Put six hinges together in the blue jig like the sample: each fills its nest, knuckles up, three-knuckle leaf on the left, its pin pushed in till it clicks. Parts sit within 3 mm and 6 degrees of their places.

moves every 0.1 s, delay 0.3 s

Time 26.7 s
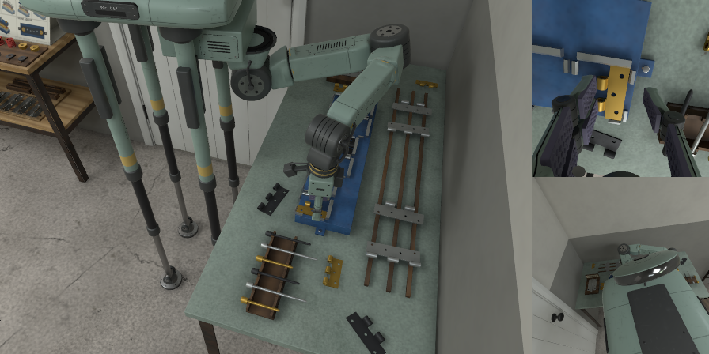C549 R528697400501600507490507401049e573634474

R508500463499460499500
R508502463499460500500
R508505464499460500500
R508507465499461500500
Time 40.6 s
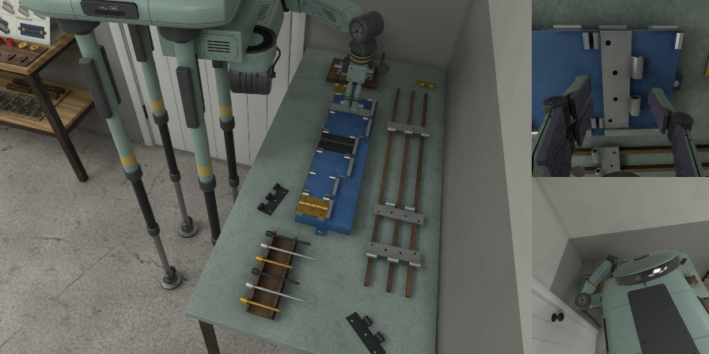C549 R569696505501600503530497595059e512643571

R543500482497499500500
R544500482497499499500e537506481
R544502482497499499500
R541504482498499500500
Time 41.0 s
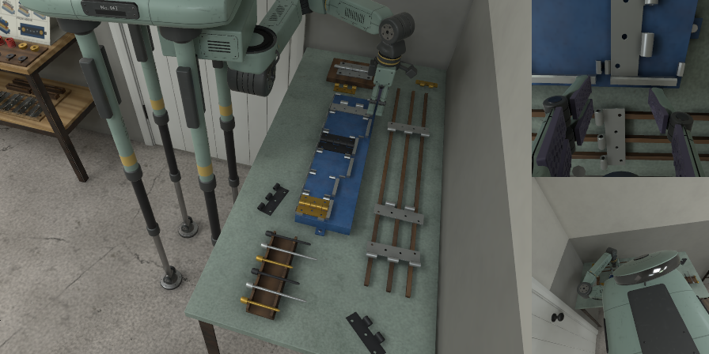C549 R584696498499600500528501596059e525643565

R532506486498499500500
R521508491
R510506497499499499500
hold
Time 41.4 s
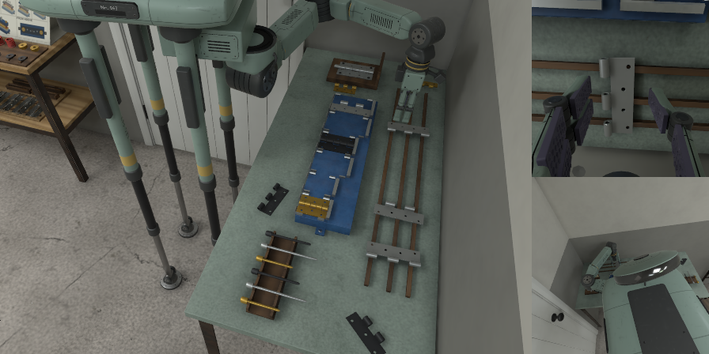C549 R604696489498600496527505596059e543645555

R500501500
hold
R500502500
R500510500
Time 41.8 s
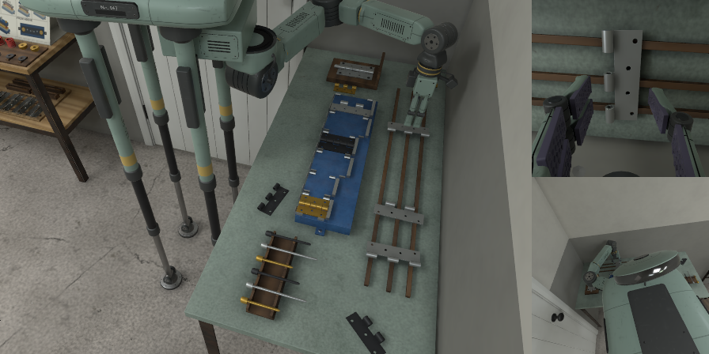C549 R608698488498600495526506596059e544646554

R499518500
R499521500
R500519500
R500513500
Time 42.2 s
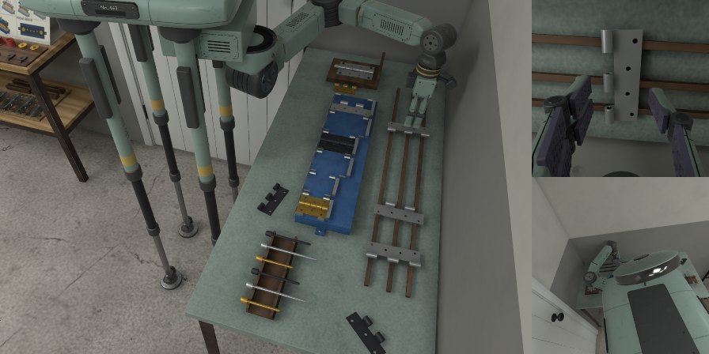C549 R608700488498600495526506596059e544647554

R500508500500500499480
R500504500
R500502500500500500500
hold
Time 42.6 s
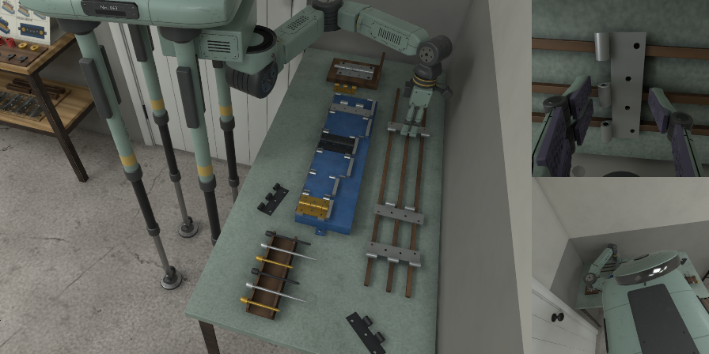C549 R608708488498600495526506596059e544651555

hold
hold
hold
hold
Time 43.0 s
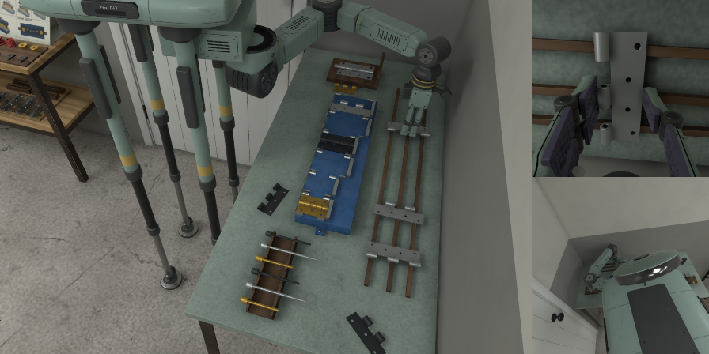C549 R608709488499600495526505596046e544651555

R500491499
R498480500500500500490
R492471506500501500500
R483470512
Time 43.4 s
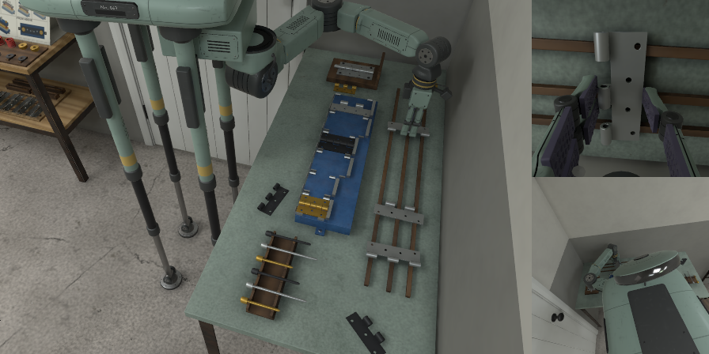C549 R608709488499600495526505596046e544651555

R472478520
R465488524500501501500
R462496526
R461499526500502501500
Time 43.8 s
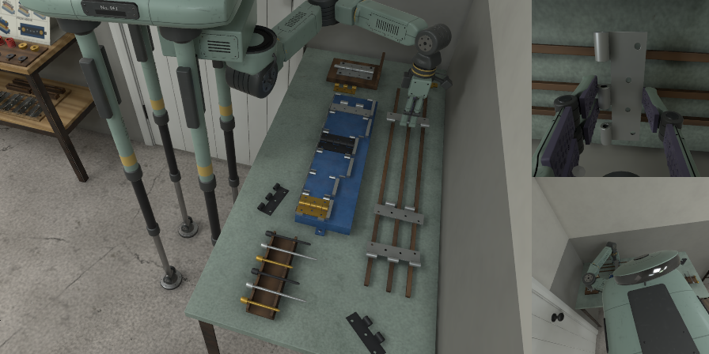C549 R603697491499600495527505596046e537645559

R461500527e456507521
R461500527e456509518
R461502527500501501500
R463504526
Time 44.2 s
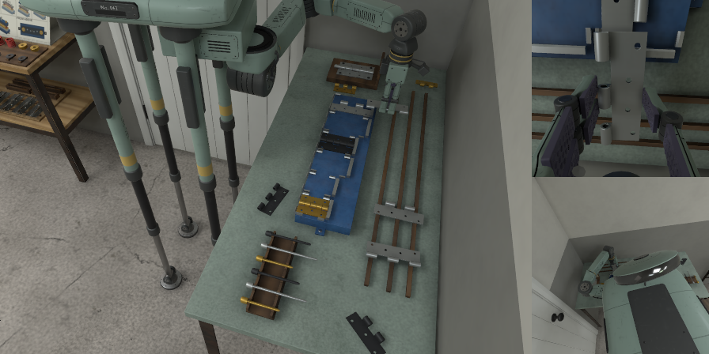C549 R589696501499600495528505596046e525645566

R471507520500501500500
R482510512
R492507505500501501500
hold
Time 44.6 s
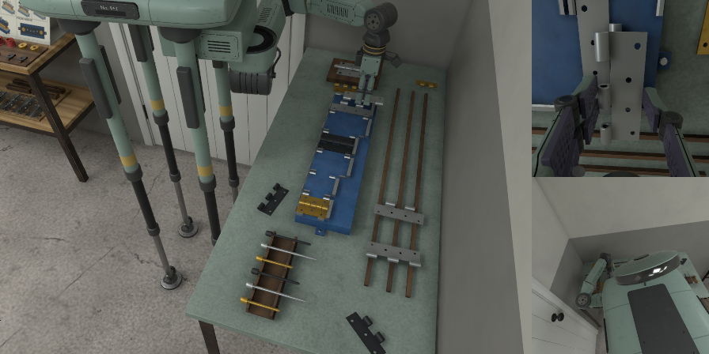C549 R573696512499600495530505595046e505649573

hold
hold
R500501500
R500503501
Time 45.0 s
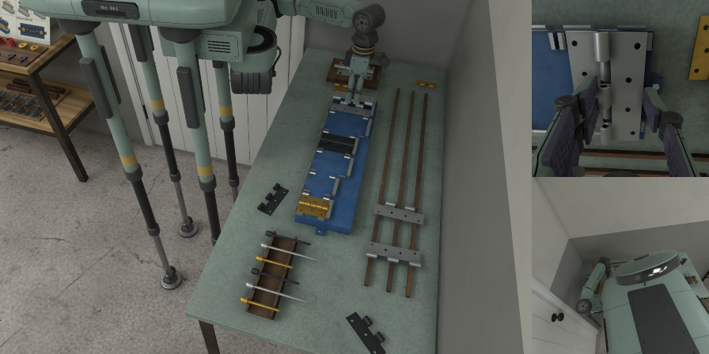C549 R568699515499600495531506595046e498651574

R500504500
R500504500
R500505500
R500506500
R500506500
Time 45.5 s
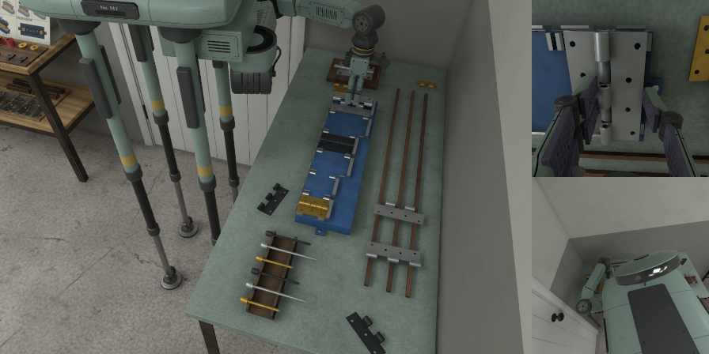C549 R568700516499600495531506595046e498652574

R500504500
R500502500
R500501500500500500510
R500501500500500500506
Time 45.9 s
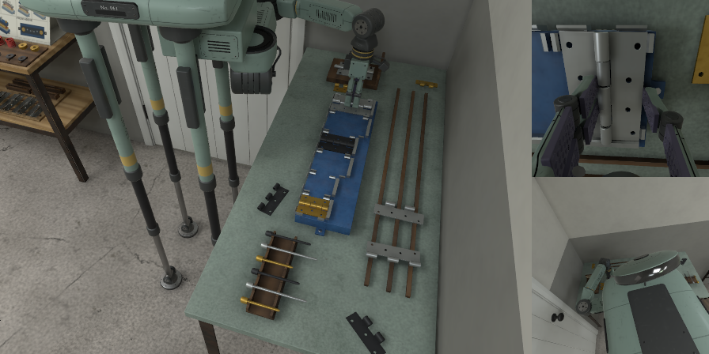C549 R568703516498600495531506595046e498653575

hold
hold
hold
hold
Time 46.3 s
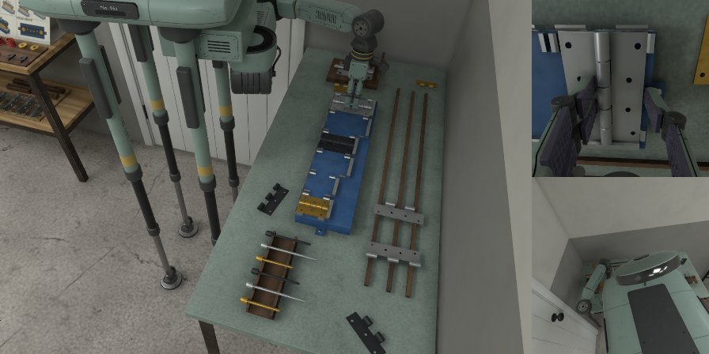C549 R568703516499600495531505595052e498653575

R500492500
R501482501500500500494
R509471505
R519466510
R532474517e517478494
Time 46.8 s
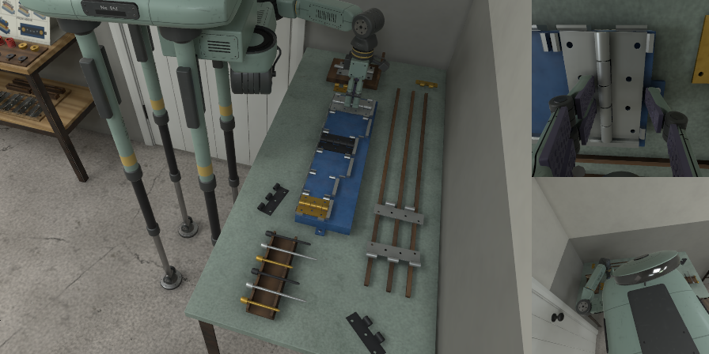C549 R568700516499600495531505595051e498651574

R543486524e522477492
R549495527e527487492
R550499528500501500500e530496492
R550501528500501500500
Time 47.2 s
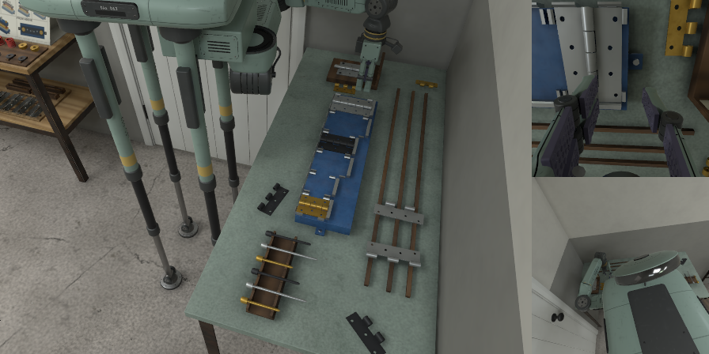C549 R578690521499600495531506595046e503645573

R549501527
R550500528500500499500
R550501528
R550502528
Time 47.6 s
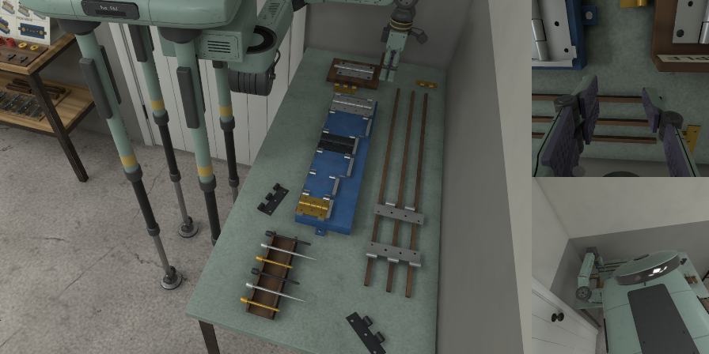C549 R601689534497600493532507595046e519642568

R549505527
R546514525
R539524522501501499500
R526528515
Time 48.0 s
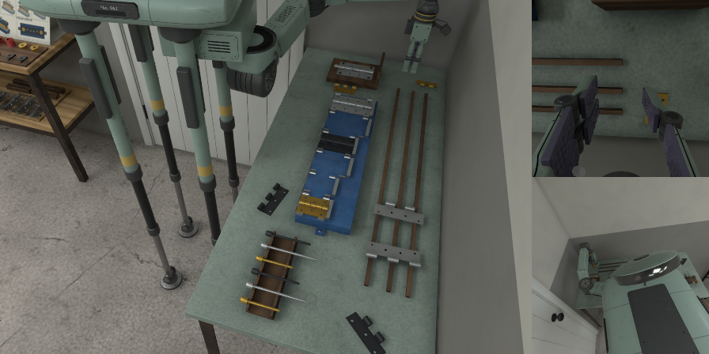C549 R620689544497600493532508595046e531643563

R512526507
R503515503
R501507501
hold
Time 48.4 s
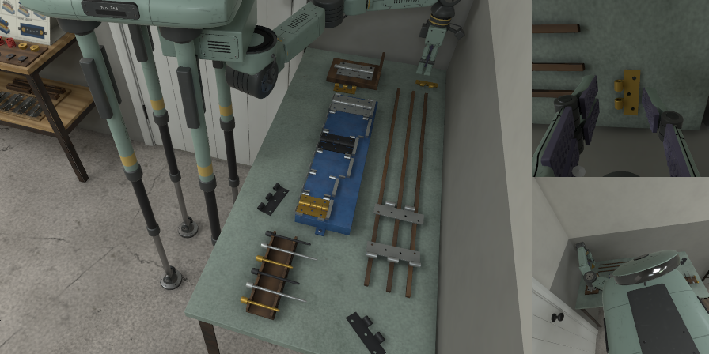C549 R633699551497600493533508594046e545648553

hold
R500510501
R501520501
R501523501
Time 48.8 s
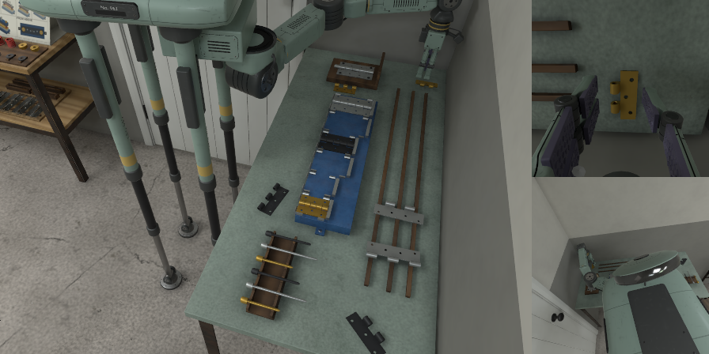C549 R634701551498600493532507594046e545649554

R500519500
R499513500
R500508500500500500483
hold
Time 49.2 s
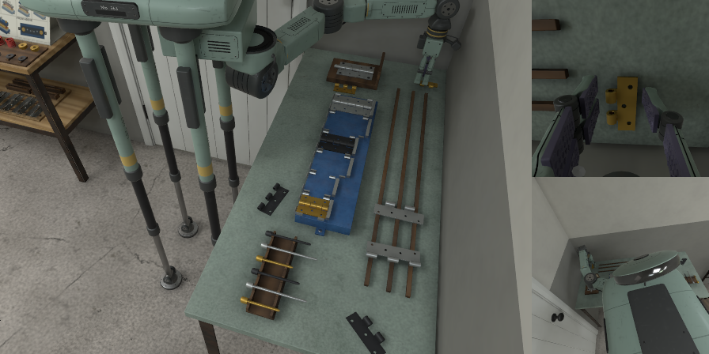C549 R634709552498600493533507594046e545653554

R500502500
hold
hold
hold
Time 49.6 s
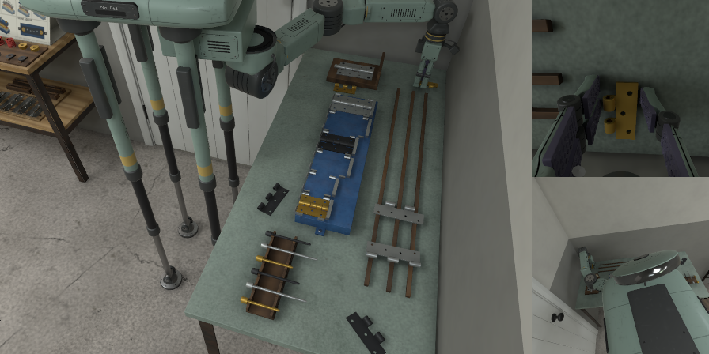C549 R634711552498600494532507594039e545654555

hold
R496501501
R492500502
R489500503
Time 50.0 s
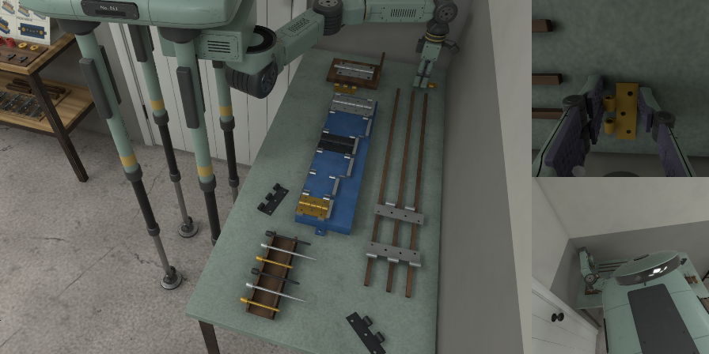C549 R634711552498600494533507594036e545654555

R490500503
R493500502
R496501502500500500511
hold
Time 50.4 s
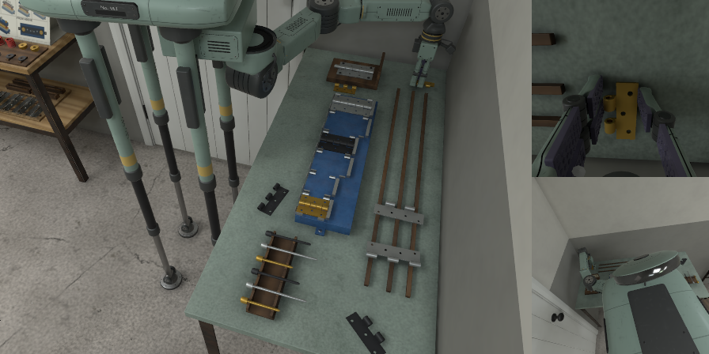C549 R630711553498600494533507594036e541654558

hold
R500501500
hold
hold
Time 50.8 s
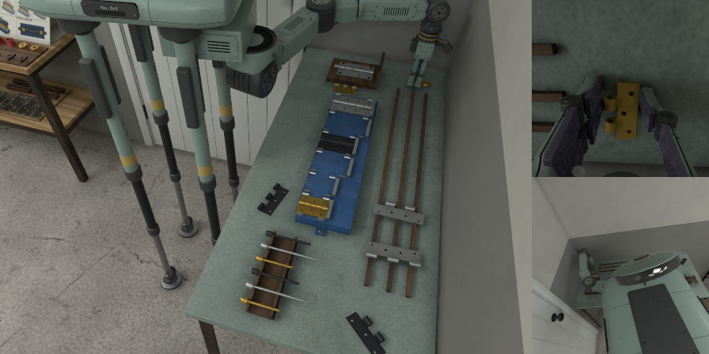C549 R629711553498600494533507594043e540654558

R500494500
R501488500
R505487498500500500503
R509492496
R510497496
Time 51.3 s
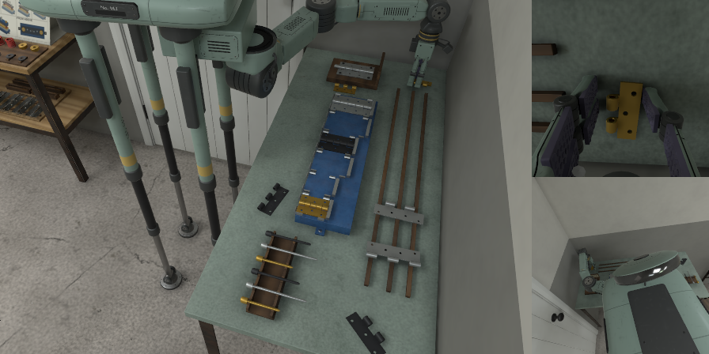C549 R629709553498600494533507594047e540652558

R508499498
R504500499
hold
hold
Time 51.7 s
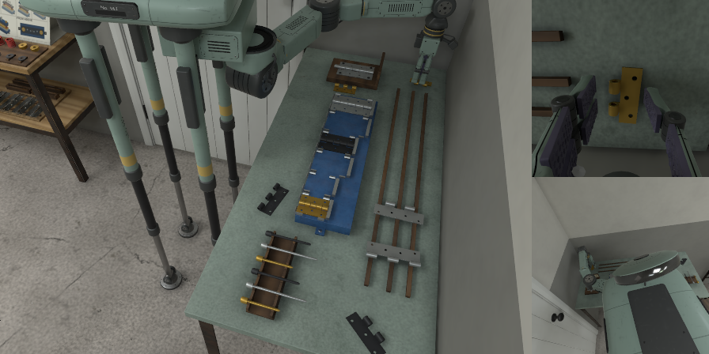C549 R632706552498600494533507594050e544651555

R501507502500503500500
R501513503500505500500
R501513502500504500500
R500507501500501500479
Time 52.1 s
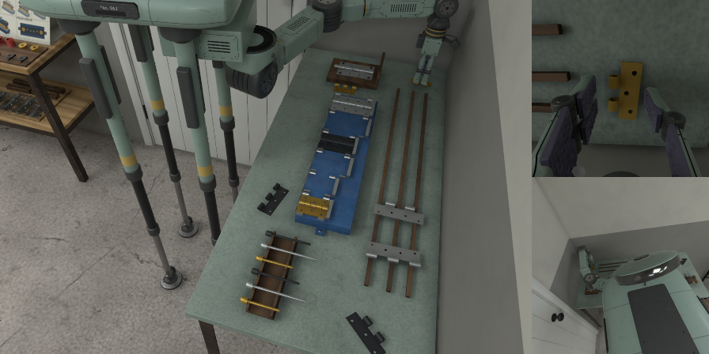C549 R633706552498600494533507594050e544651555

R500503500
R500502500
hold
hold
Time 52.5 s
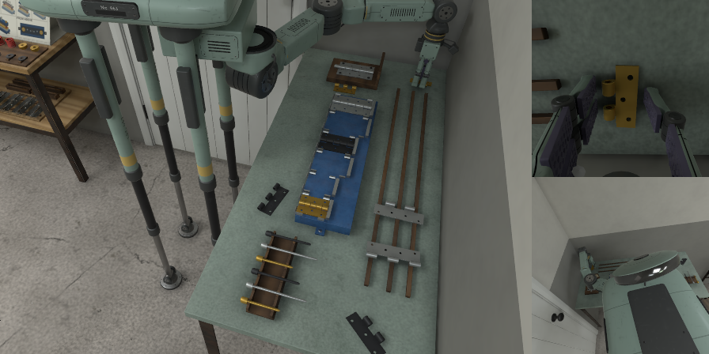C549 R633711553497600494537507593048e545654555

R500491499
R498480498499503500490
R492467489500513500500
R483462478500524500500
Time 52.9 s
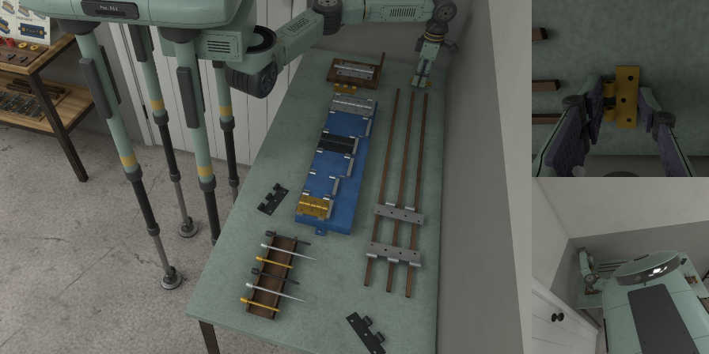C549 R633711553498600494537507593036e545654555

R473472464500530500500
R465487455499532501500
R461497448499534501500
R460499447499534501500
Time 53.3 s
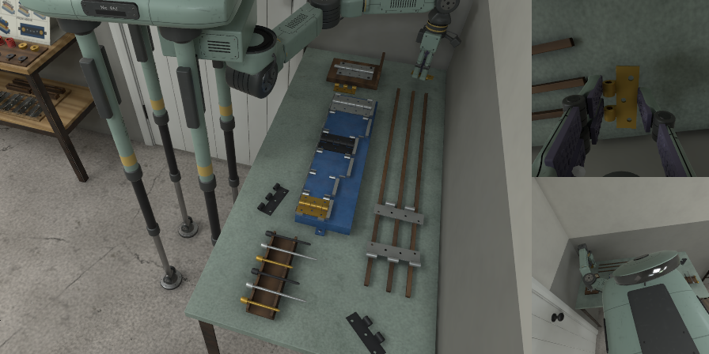C549 R630699548497600494553506584036e542648556

R459500447499535501500
R460500448499534501500e495506504
R461500448500534501500e496493501
R461500448500533501500e500485497
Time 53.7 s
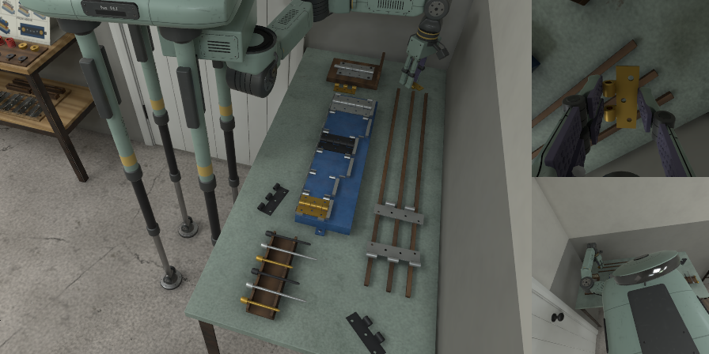C549 R614696528495600497586506550036e534646562

R459500447499534502500e504488495
R460500448499533502500e510499494
R460500447499534501500e515501491
R460500447499535501500
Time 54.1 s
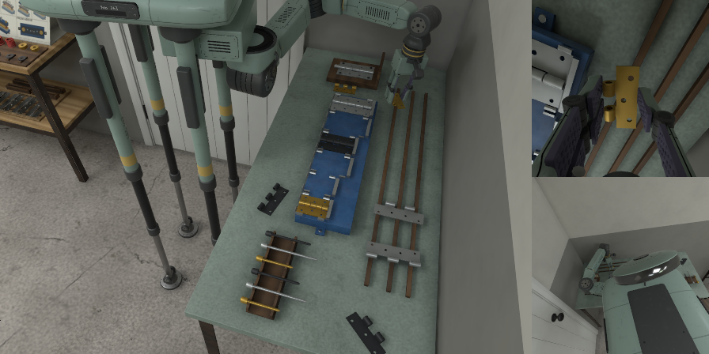C549 R595696503494600501600506497036e532642562

R461500447499534501500
R461500447500534501500
R460500447500534501500
R460500447499534501500
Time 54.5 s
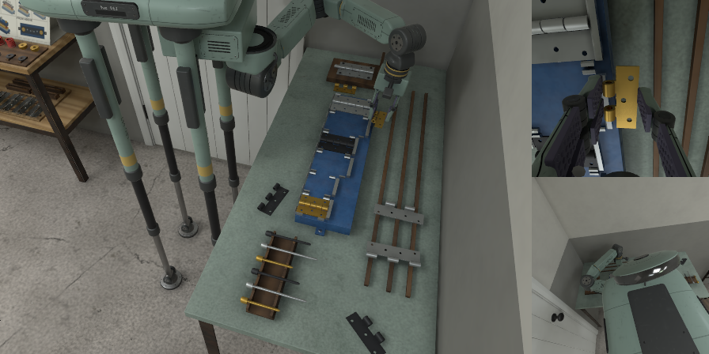C549 R581696484494600504589507455036e537642559

R461500448499533501500
R461500448499533501500
R461500447499533500500
R460500446499534500500
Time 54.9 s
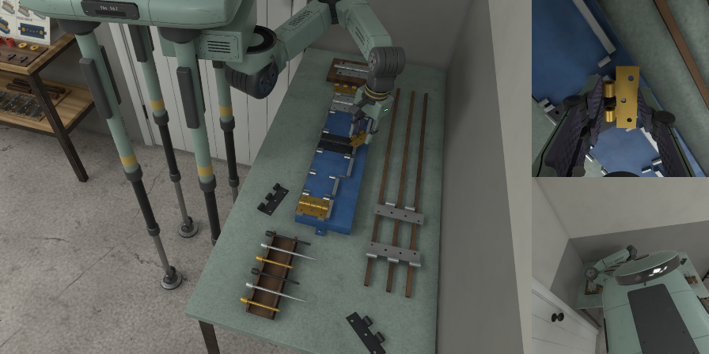C549 R564696462496600507556508418036e551641547

R460501447500534501500
R462503451500533501500
R470507463499526501500
R480510477499518500500
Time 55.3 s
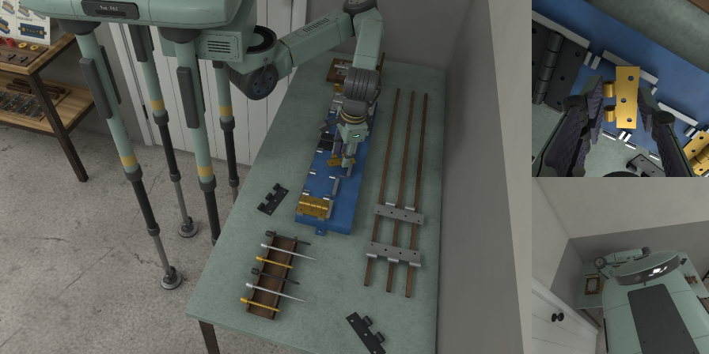C549 R545696437500600508504508400036e570639516

R490507489499509500500
hold
hold
R500500500
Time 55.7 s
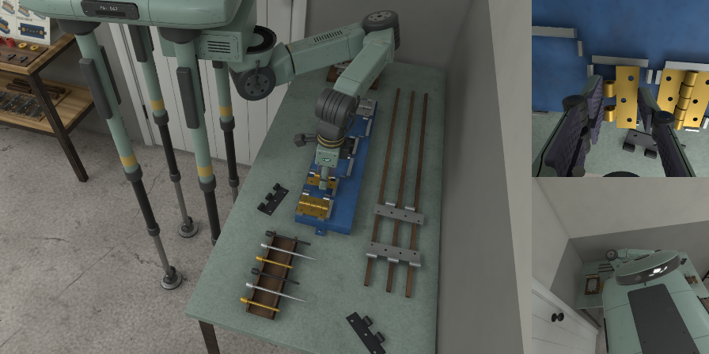C549 R534699424502600508472508404036e574639500

hold
R500503500499500501500
R501506501
R501508502
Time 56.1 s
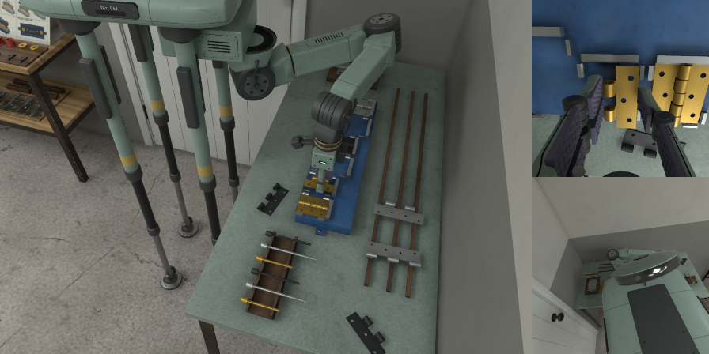C549 R533699423503600507470507405036e574640498

R500508501
R500506500
R500504499
R500502500
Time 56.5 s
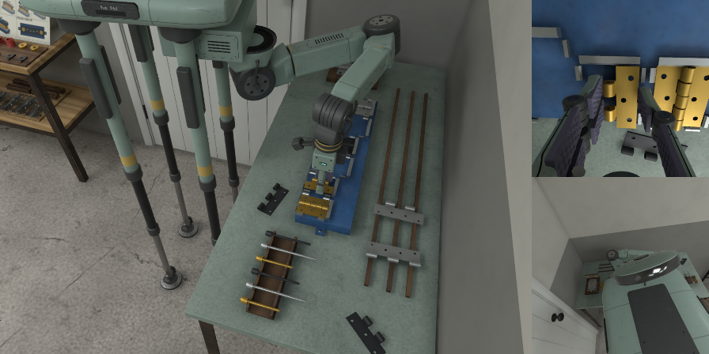C549 R533702424502600506470506405036e575642500

R500501500500500500510
R500501500500500500506
hold
hold
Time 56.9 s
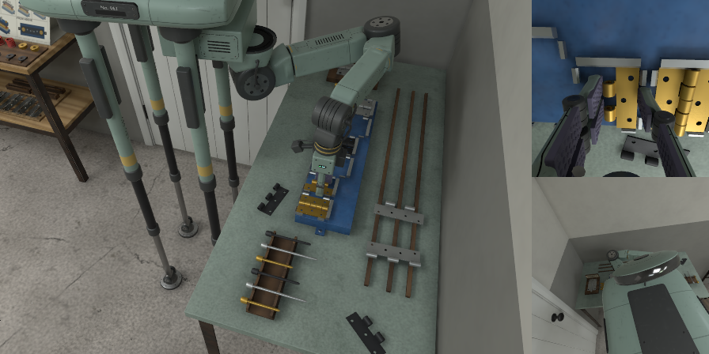C549 R533703424502600506470506405036e575642500

hold
hold
R500493500
R500485497500501500512
R503481482500505500500
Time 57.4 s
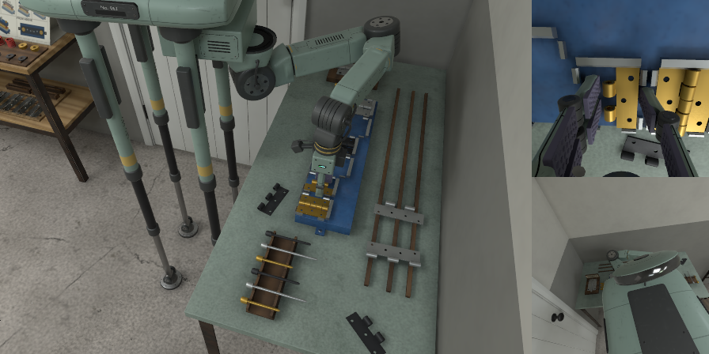C549 R533703424502600506470506405041e575642500

R506484465500509500500
R508491454501511500500
R509497448500512500500
R509500447500512500500
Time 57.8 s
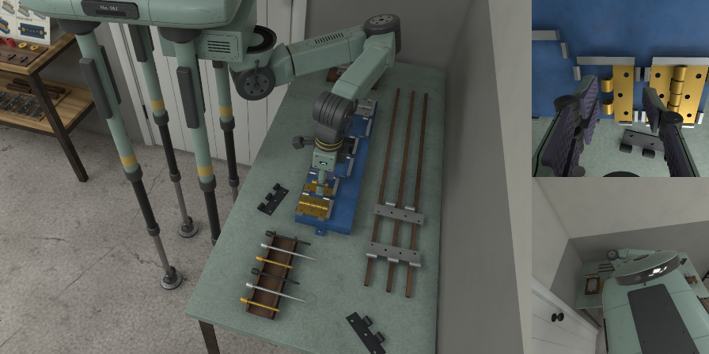C549 R534698421502600505467506406050e575640497

R510500446500512500500
R510500445499513499500
R509500445499513499500
R509500446499512499500
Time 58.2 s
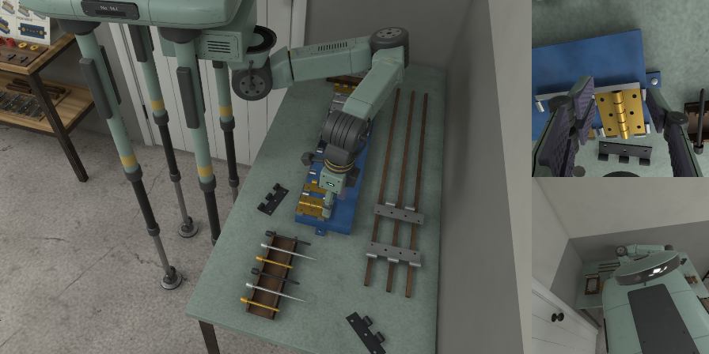C549 R538696397502600506450507414054e575640472

R510501445499512500500
R510501447499512500500
R510500446499512499500
R509500446498512499500
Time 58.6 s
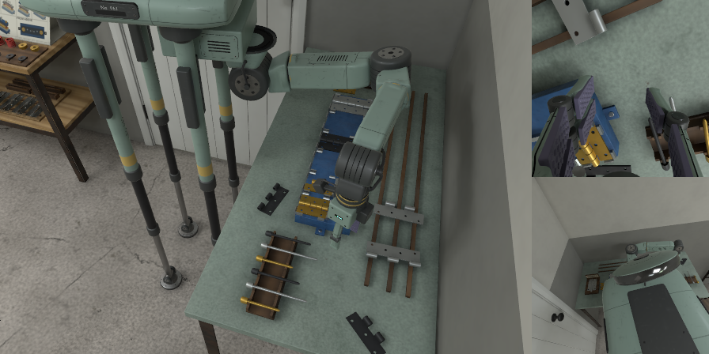C549 R541696377504600506437507423054e571641457

R509501447498512499500
R510504446499513499500
R509507449499512499500
R507512462499510499500
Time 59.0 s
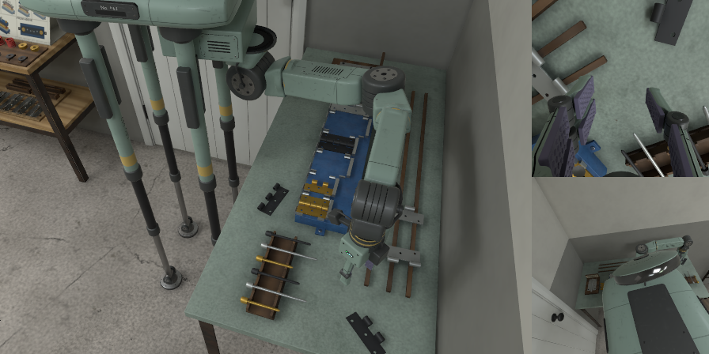C549 R545695354504600505424507435054e563642438

R505514477499507499500
R503510490
hold
hold
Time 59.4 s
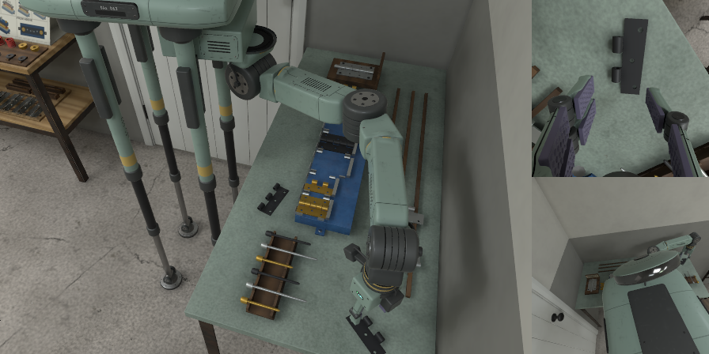C549 R548699333505600505414506450054e548646419

R501500500499500500500
R501502499
R500510499
R500518499
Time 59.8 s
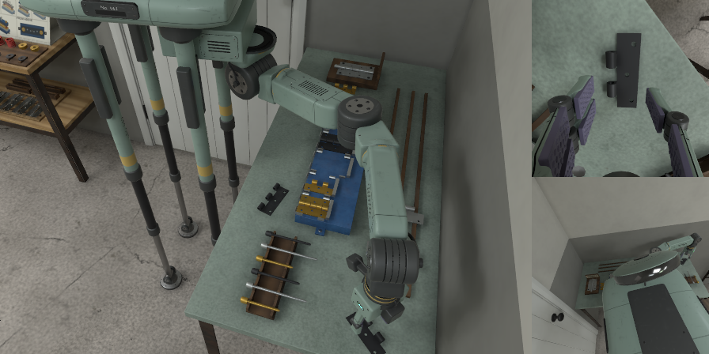C549 R549701331506600504413507451054e548647419

R501521499499501500500
R500519500
R500514500500500500500
R500508500500500500480
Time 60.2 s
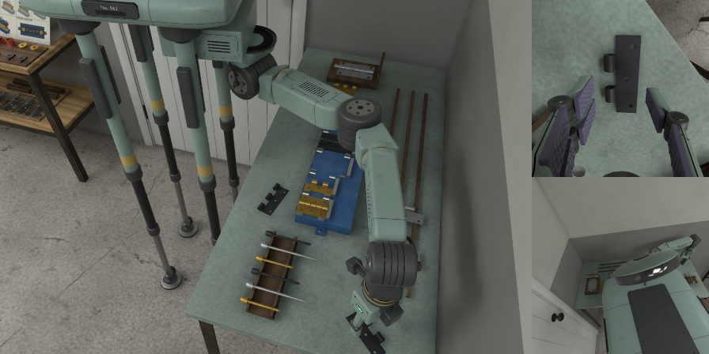C549 R549705331505600503413506451054e548649419

R500504500500500500500
R500502500
hold
hold
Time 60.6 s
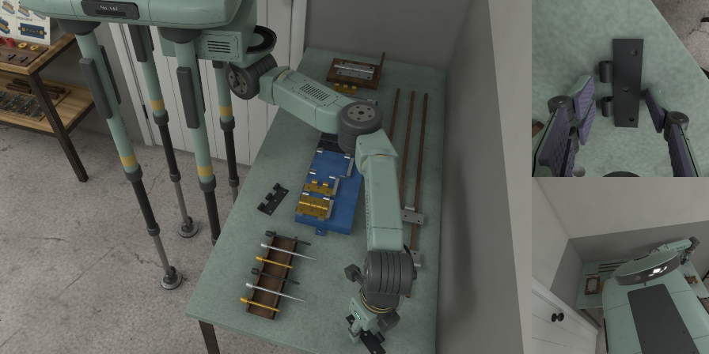C549 R549711331505600503413506452052e549652420

hold
hold
hold
R500491501
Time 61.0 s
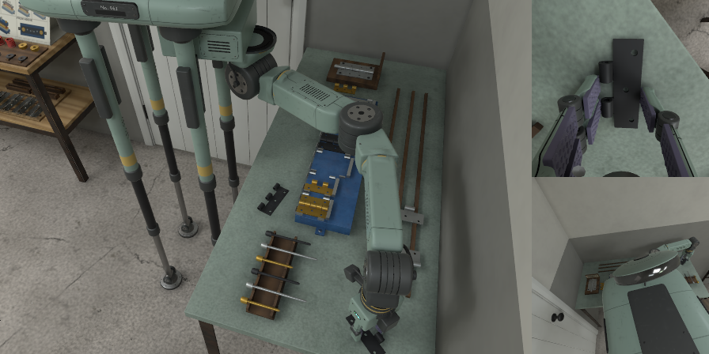C549 R549711331505600503413506452041e549652420

R501479502500499500490
R502465507500497500500
R505459516500495500500
R511467531500493500500
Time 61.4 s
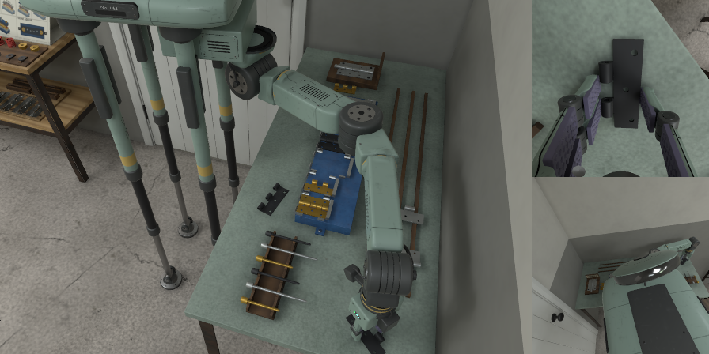C549 R549710331505600503413506452041e549651420

R516480544501493500500
R519491552501492500500
R518497552501492501500
R518500553501492501500
